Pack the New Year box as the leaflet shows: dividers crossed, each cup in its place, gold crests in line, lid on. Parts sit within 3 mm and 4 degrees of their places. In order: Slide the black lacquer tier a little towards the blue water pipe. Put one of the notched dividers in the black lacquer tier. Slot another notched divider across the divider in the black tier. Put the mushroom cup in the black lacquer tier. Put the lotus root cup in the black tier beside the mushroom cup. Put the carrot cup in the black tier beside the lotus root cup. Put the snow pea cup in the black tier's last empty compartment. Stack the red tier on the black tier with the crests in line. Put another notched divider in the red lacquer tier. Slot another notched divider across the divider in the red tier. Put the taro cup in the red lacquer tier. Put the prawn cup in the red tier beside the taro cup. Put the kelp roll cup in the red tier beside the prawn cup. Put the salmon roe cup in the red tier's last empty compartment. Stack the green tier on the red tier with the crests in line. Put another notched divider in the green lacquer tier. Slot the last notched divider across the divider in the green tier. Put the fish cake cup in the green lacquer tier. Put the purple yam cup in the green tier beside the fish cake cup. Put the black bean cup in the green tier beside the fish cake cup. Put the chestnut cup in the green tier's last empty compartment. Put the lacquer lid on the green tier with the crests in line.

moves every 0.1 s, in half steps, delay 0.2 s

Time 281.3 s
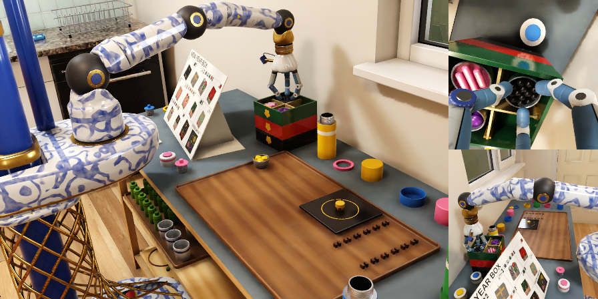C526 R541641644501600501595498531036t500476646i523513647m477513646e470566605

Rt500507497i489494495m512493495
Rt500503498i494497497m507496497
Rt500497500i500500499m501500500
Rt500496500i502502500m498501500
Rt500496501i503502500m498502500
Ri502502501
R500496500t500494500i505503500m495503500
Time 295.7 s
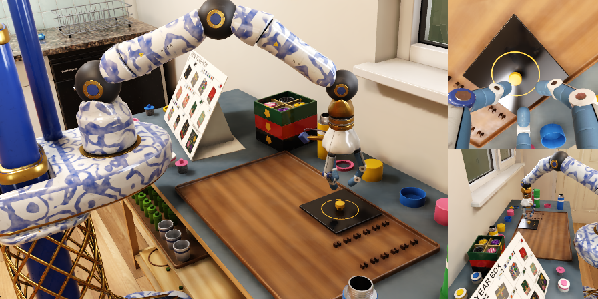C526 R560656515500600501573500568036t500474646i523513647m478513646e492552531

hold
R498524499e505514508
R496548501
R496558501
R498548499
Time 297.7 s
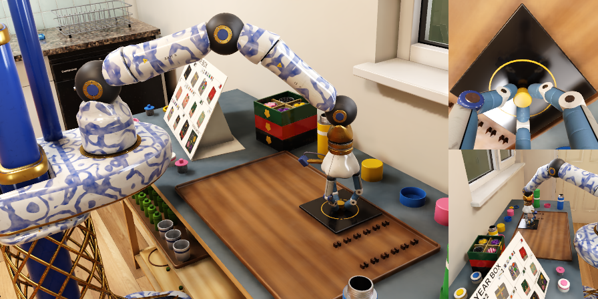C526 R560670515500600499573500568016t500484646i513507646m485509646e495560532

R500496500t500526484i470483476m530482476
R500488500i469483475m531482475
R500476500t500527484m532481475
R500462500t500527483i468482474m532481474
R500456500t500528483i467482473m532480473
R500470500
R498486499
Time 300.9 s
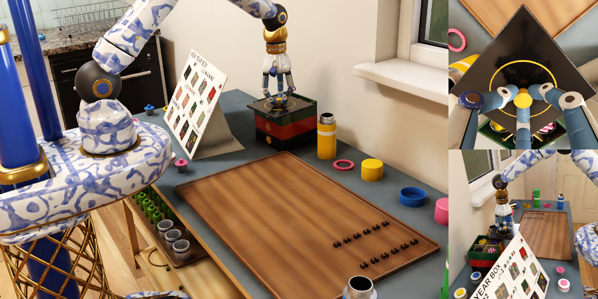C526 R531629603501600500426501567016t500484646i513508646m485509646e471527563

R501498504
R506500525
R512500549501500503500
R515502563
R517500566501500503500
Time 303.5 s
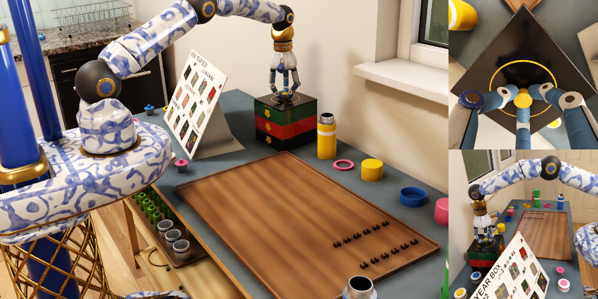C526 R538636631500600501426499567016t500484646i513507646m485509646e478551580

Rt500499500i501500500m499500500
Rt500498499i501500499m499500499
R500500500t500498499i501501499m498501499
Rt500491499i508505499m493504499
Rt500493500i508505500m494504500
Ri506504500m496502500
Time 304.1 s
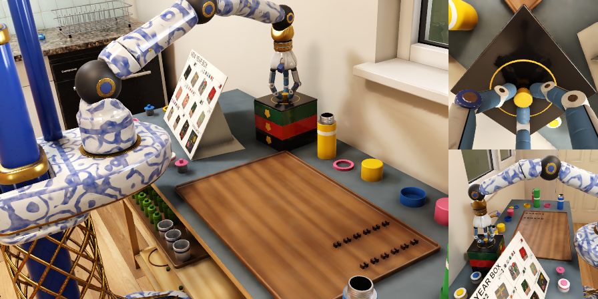C526 R539635631500600501426500567024t500480646i516509646m482510646e478551580

Rt500498501
R500494500t500494500i505503500m495503500
R500486500t500488500i510505500m490506500
R498472499t500484500i513508500m486508500
R499456497t500484500i514508500m486508500
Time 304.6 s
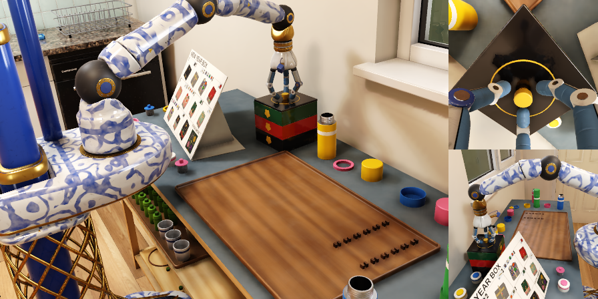C526 R539635632500600501426500567043t500470646i525515646m474515646e478550580

R498444489i510506500
R495442473
R492442459
R489446449
R488452451
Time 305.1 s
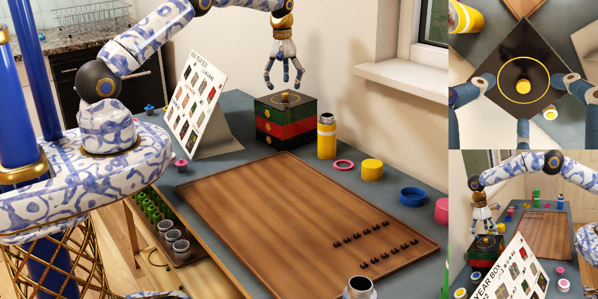C526 R538623628501600501426500567078t500452646i541524646m459523646e475541576

R489456454
R493468468
R497486484
R499496496
R500500500
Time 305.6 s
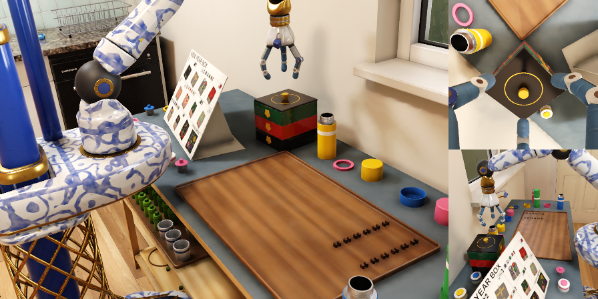C526 R535612617501600502426500567079t500452646i541524646m459524646e471531569

hold
hold
hold
hold
hold
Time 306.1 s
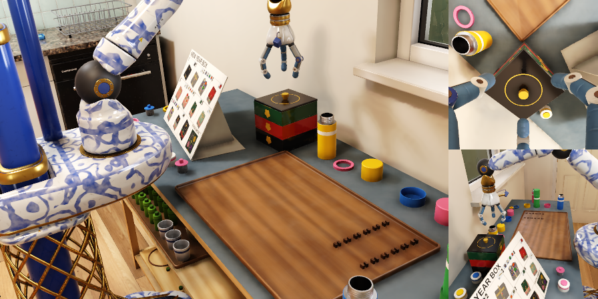C526 R535612617500600501426500567079t500452646i541524646m459524646e472531569

hold
hold
hold
hold
hold
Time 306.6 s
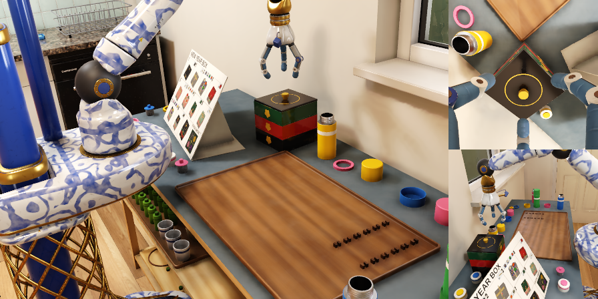C526 R535612617500600501426500567079t500452646i541524646m459524646e472531569

done
